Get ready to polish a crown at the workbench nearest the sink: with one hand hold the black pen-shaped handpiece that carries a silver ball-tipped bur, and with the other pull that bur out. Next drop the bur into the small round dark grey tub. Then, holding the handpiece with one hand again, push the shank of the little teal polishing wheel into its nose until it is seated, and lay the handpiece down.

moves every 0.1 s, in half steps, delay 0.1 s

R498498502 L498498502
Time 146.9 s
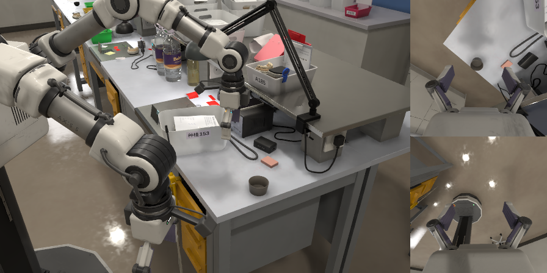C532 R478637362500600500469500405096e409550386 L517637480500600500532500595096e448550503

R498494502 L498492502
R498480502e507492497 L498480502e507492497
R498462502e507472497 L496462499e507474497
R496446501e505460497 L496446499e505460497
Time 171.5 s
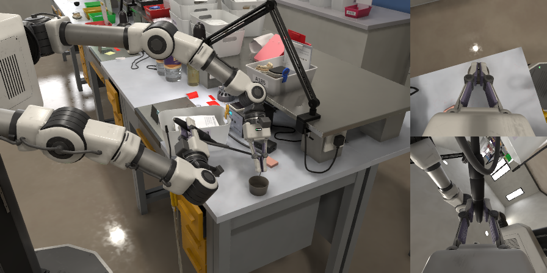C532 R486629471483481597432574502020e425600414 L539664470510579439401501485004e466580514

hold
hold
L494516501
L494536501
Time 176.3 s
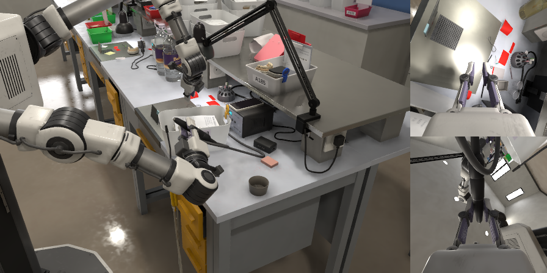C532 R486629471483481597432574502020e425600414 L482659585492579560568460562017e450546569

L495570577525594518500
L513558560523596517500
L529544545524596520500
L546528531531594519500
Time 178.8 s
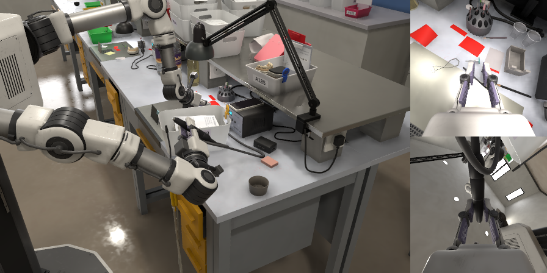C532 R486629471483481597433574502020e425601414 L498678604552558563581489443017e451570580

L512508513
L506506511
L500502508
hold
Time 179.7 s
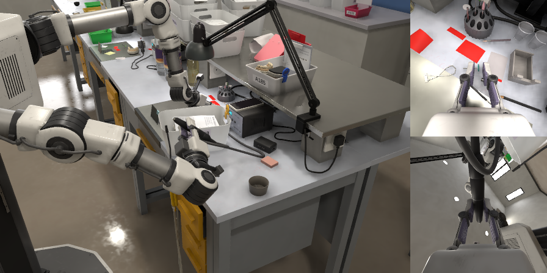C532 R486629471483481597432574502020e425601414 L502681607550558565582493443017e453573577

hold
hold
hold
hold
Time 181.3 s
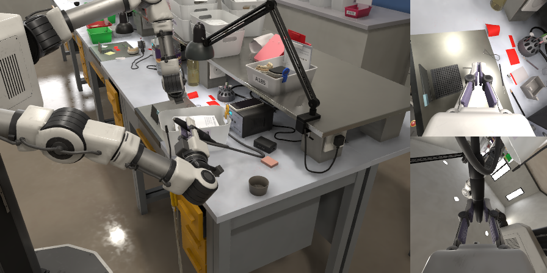C532 R486629471483481597432574502020e425601414 L470665595498565576595478522001e450558577

L457424407504414493500
L458430401504416493500
L462438393504416493500
L467444388506418493500
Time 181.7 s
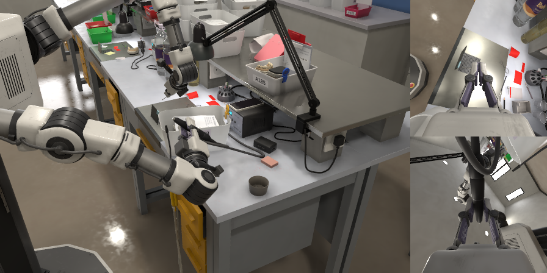C532 R486629471483481597432574502020e425601414 L462651577460565565567472569001e453546562

L472452385505418495500
L475454382505418495500
L482454379503420495500
L485454380503422497500
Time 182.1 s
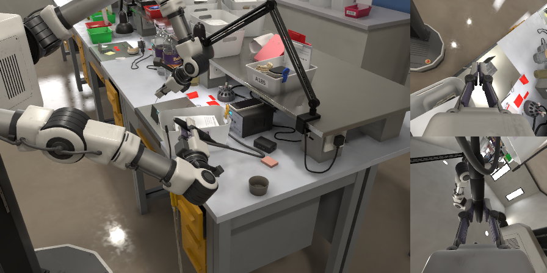C532 R486629471483481597432574502020e425601414 L457642555435565539522467592001e454540551

L488454379502422498500
L494454380502422498500
L498452379502422500500
L502452380502424500500
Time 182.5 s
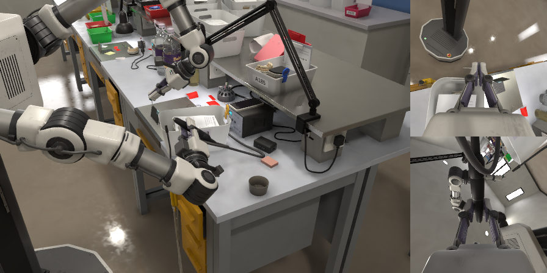C532 R486629471483481597432574502020e425601414 L455633532425565505475464590001e452534547

L506452380502424502500
L512452380502424502500
L516452381503424505500
L518450381503424505500
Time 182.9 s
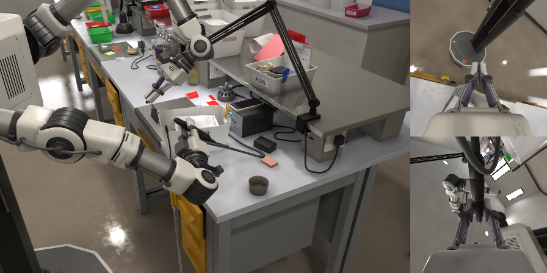C532 R486629471483481597432574502020e425601414 L456624509430565470436462567001e448528544

L522448384503422505500
L525448387503422505500
L528448390503422507500
L531450396503426507500
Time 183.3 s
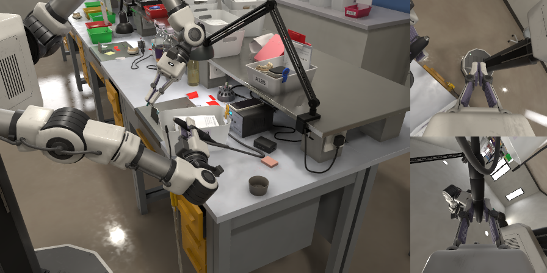C532 R486629471483481597432574502020e425601414 L461615487450564442414457527001e442519540

L531464415501438504500
L528482437502456502500
L524502458500476502500
L520516474
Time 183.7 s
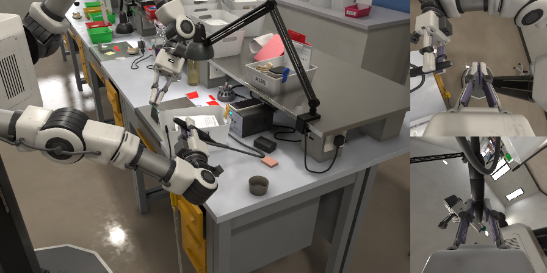C532 R486629471483481597433574502020e425601414 L466609472472564428411454494001e436512532

L513514488500496500500
L503506495
hold
hold
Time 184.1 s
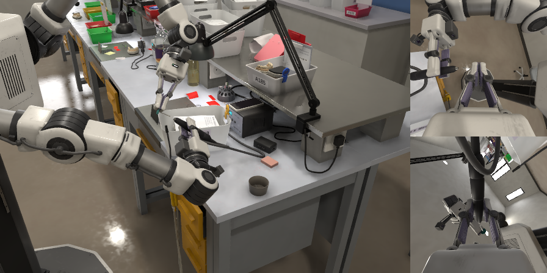C532 R486629471483481597432574502020e425601414 L469611469473564428412454491001e438514528

L496498499
hold
hold
hold
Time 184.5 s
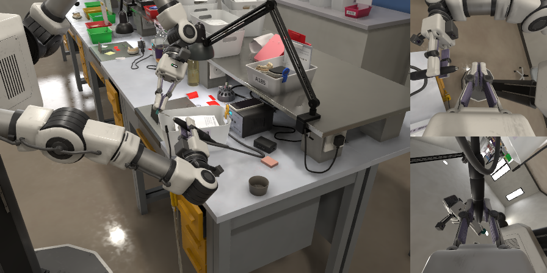C532 R486629471483481597432574502020e425601414 L469611470474564428412454491001e438514528

hold
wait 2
L502502498498504500500
L508506500496508501500
L508504502496508501500
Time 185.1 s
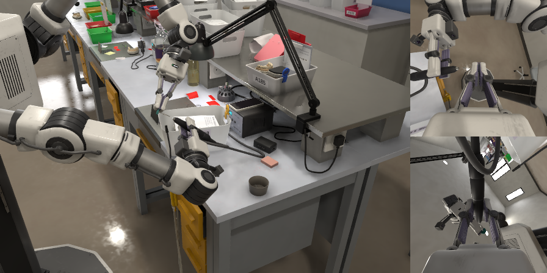C532 R486629471483481597433574502020e425601414 L469612469472563428412454493001e439514528

hold
L496498499
hold
hold
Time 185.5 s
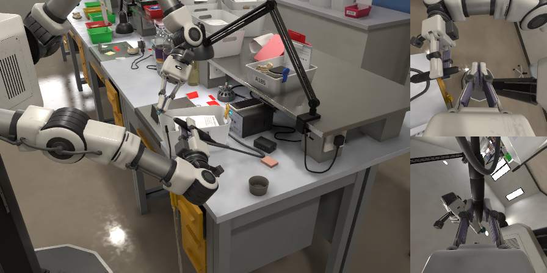C532 R486629471483481597432574502020e425601414 L470612470470562427412453496001e441516528

hold
hold
L500498500
L500498500
L500500500
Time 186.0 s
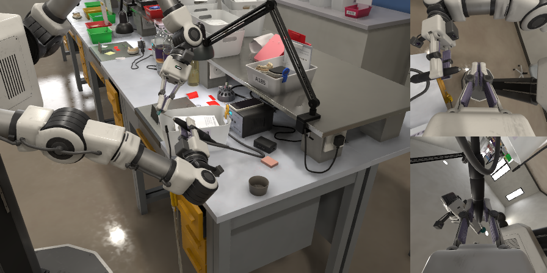C532 R486629471483481597432574502020e425601414 L470612470470562427412453496001e441516528

hold
L500500500
hold
L498500500
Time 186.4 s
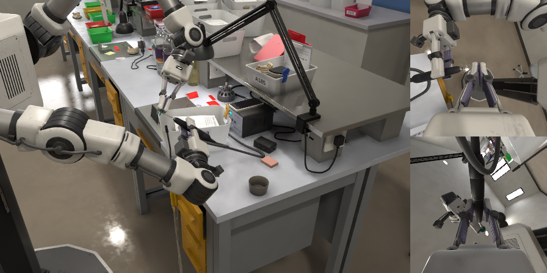C532 R486629471483481597432574502020e425601414 L471613470470562427412453496001e441517528

L496500499
L496500501
L496500501500498500500
L498500500501496504500
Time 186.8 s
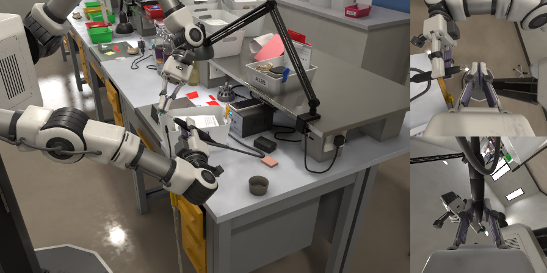C532 R486629471483482597432574502020e425601414 L471613470470562427412453496001e441517529

L498498498504492509500
L501498496507488514500
L501496494509486516500
L503496495508484520500
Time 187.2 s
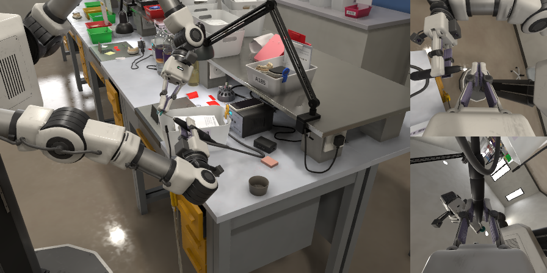C532 R486629471483482597433574502020e425600415 L471613470470562427415449491001e441517528

L504496493510482521500
L506498493508484518500
L505498495509486516500
L503498497
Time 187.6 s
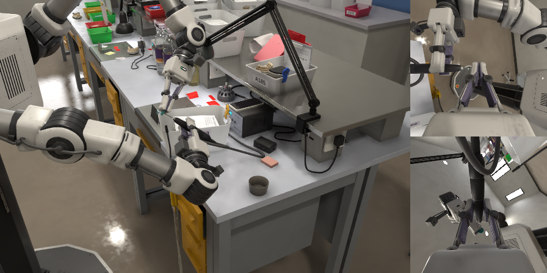C532 R486629471483482597433574502020e425601414 L473612469470562427424439479001e442517527

L500498498501496504500
L500500498
hold
L498500500
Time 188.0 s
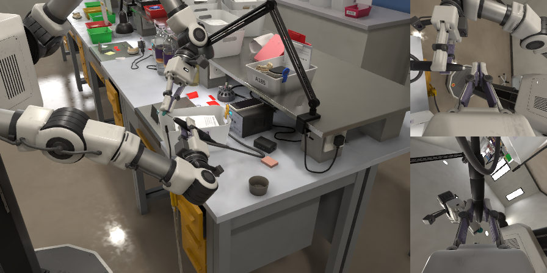C532 R486629471483481597433574502020e425601414 L474613469470562427428436475001e442518526

hold
hold
hold
L500500498
L502502498
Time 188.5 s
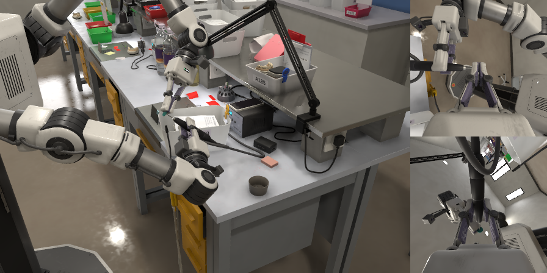C532 R486629471483481597433574502020e425601414 L474613469470562427428436475001e442518527

L504506501
L506506501
L506506501
L508508502
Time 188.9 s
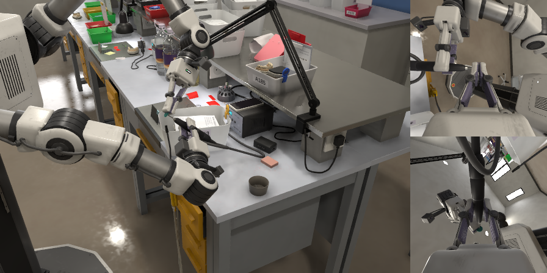C532 R486629471483482597432574502020e425601414 L475614469469561427428435476001e443519527

L508510502
R492494498500500500500 L497496497
hold
hold
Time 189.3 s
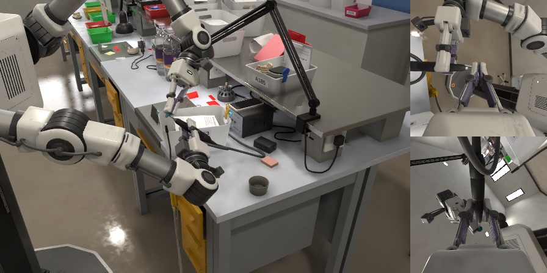C532 R486629471483482597432573502020e425601414 L476614469469561427428435476001e444520527

L494498499500500500500
hold
hold
L496500499500500498510
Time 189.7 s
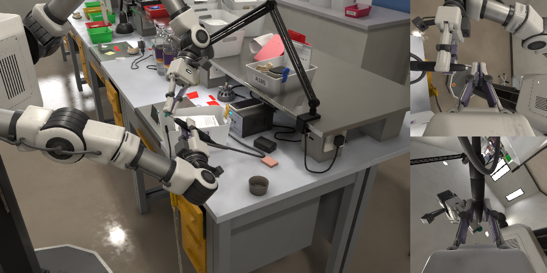C532 R486629471483482597432573502020e425601414 L475614469470562427428435475001e443519527

L497498497500500498508
hold
hold
L499494506
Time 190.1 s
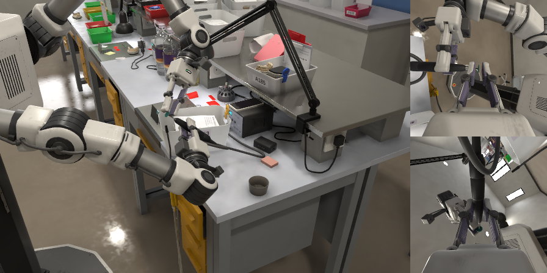C532 R486629471483482597432573502020e425601414 L475614469470562428427436475014e443519526

L502484517
R492496498 L511478525497506497500
L521482525490518490500
L531494519482532482500
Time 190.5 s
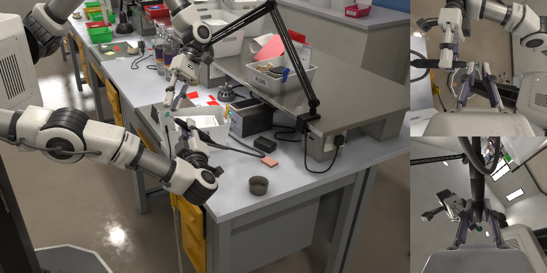C532 R486629471483482597432573502020e425601414 L477611473469561427426436478014e443519530

L537506510473546474500
L539514507466554470526
L540520505464558468500
L538522506464560468500
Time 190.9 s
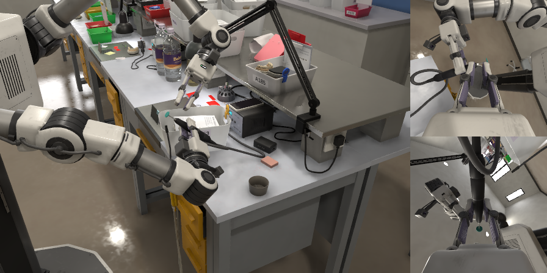C532 R486629471484482597432573502020e425601414 L485613475456554428415450514023e450528530

L533522507464560468500
L531522509462558467500
L529520508463556465500
L525524506463554465500
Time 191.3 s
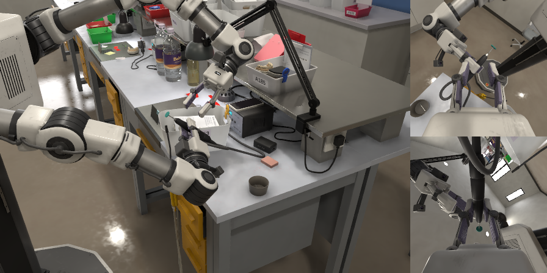C532 R486629471483482597432573502020e425600414 L493617477440548437422477558040e459545524

L520536502464556468500
L509552496467554472500
L497562487473546482500
L485556484481532492500
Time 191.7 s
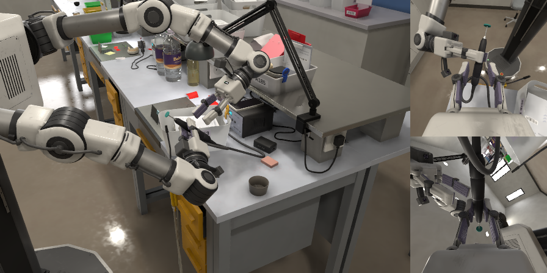C532 R486629471483482597432573502020e425600414 L497625478428548450447508584040e464563517

L479538485490518498500
L478520487
L478510489
L479506491500500498460
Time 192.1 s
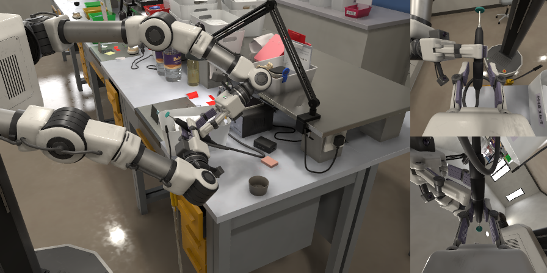C532 R486629471483482597432573502020e425600414 L494633475423547456457515589040e465573512

L487502495
hold
hold
hold
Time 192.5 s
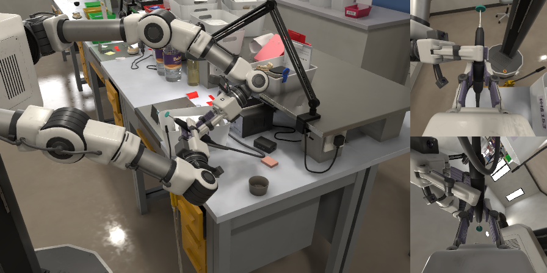C532 R486629471483482597432573502020e425600414 L493634474424547456458515589022e465572512

hold
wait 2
R493496496500500498520
hold
hold
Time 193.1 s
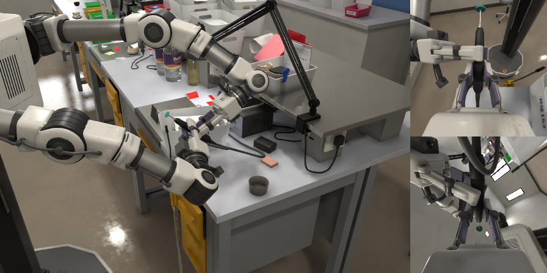C532 R486629471483482597432574502024e425601414 L493634474424547456458515589021e465571512

hold
L494496499
hold
R492496490
R496500472
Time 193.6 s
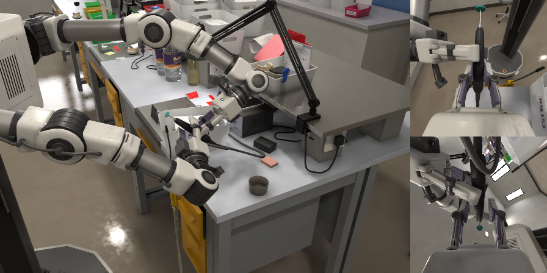C532 R486629471483482597433574502040e425601414 L493634474424547456458515589021e465571512

R497502450 L491496502500504498500
R490504434 L483496511503514497500
R476498423 L474492523504528491500
R461492418 L465488537507540487500
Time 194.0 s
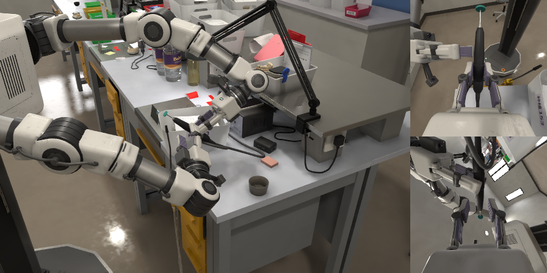C532 R486630461483482597432574502040e425604410 L492634476422549461463515592021e464571511

R454486422 L463482547510550484500
R457486433 L464476553516554483500
R469490454 L470468553520554482500
R483494476500498500500 L478460554522552482500
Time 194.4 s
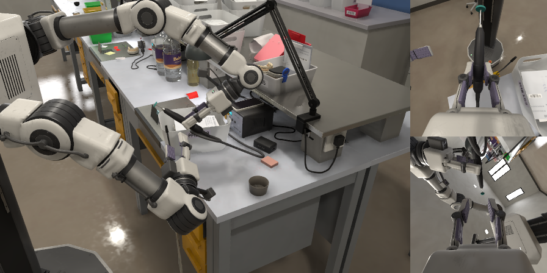C532 R479629447484482597432574503040e427589401 L485631485420559490495510599021e462561508

R491498494 L486454556526552485500
L493448558531550488500
L502442558535550489500
L510438556537548490500
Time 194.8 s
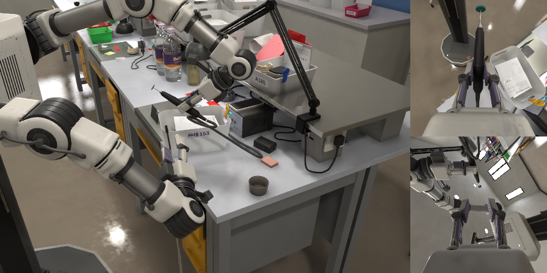C532 R478629445483482597432573502040e427588400 L484623496429565527529492595021e457548503

L519436555539544492500
L526436557542542495500
L533440556544542497500
L535446557543544499500
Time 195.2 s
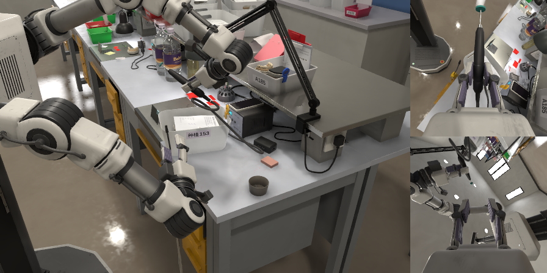C532 R478629445483482597432574502040e427588400 L488611507445556562554468578021e452542498

L537454555543546501500
L537462555540546505500
L535472553539546509500
L533482552536546512500
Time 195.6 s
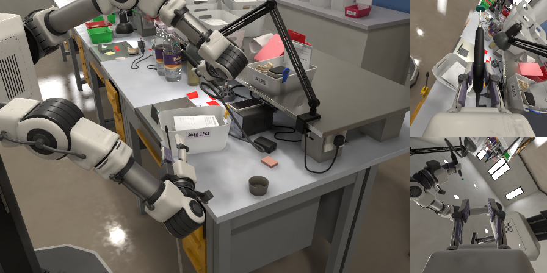C532 R478629445483482597432574502040e427588400 L496603518466535587574452548021e451541495

L532492550536548514500
L530500550533548518500
L526506551533548519500
L523512552530546521500
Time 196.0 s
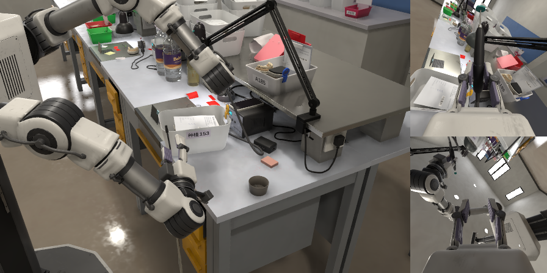C532 R478629445483482597432574502040e427588400 L503603528494512599588454511021e451542494

L523518552530546521500
L521522552530544523500
L519528551531544525500
L519532553531544527500
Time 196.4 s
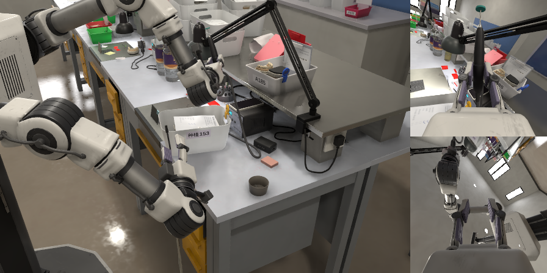C532 R478629445483482597432574502040e427588400 L508607539523493597592469476021e453543499

L516540557531544527500
L513546562531542527500
L509552563527538528500
L502556564523530528500
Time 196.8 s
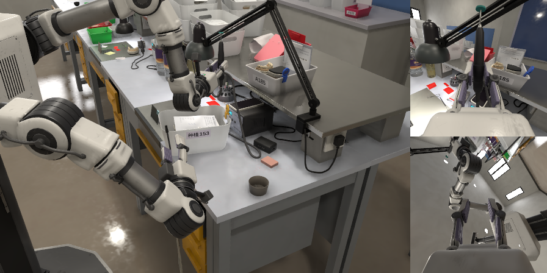C532 R478629445483482597432574502040e427588400 L511615550552481583584494446021e459549511

L497556561518522522500
L490552555511510517500
L485550548501500513500
L480546543492492510500
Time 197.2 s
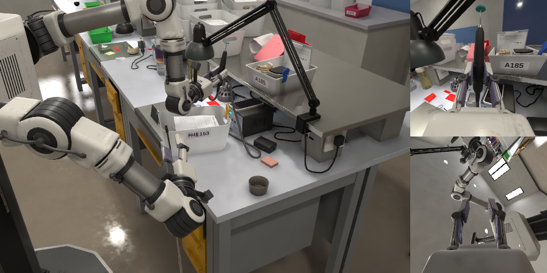C532 R479629445483482597432574502040e427588400 L511626562564481574577512437021e464558529

L480542536486486509500
L481538531482484506500
L483528521485486505500
hold
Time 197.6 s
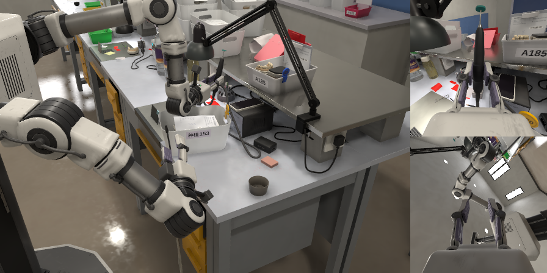C532 R478629445483482597432574502040e427588400 L508635569558492581581511442021e464561533

L494500501
hold
L498496500500500500500
L498496500
hold
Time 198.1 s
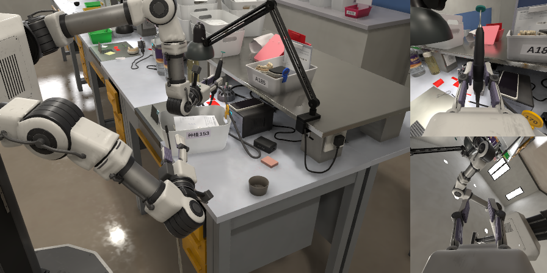C532 R478629445483482597432574502040e427588400 L508636570557495582582510444021e464561533

hold
R493496496
R491496496
hold
R494496499
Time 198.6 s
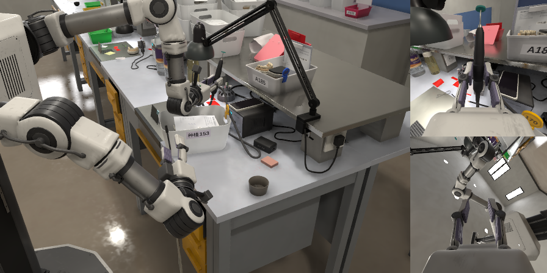C532 R478629445483482597432574502040e427587400 L508636570557495582582510444021e464561534

hold
hold
L496498499
L492508507491494502500
L489522514482488506500
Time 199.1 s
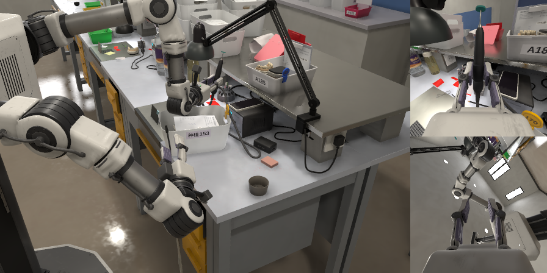C532 R478628445483482597432574502040e427587400 L508636570557495582582510444021e464561534

L485536521471484512500
L484544525461480518500
L486546528456478523500
L488546526455478527500
